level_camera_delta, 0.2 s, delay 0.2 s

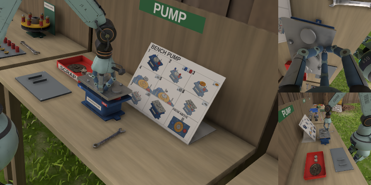R -77 616 1143, 1 100 9, -90 5 -43, 9, tips 0 -13 147, 10 6 146, -11 6 146. Base. Camera 758, 6 48 88, 99 -12 0

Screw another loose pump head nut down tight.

R500496500500493499498i500500500m500500500
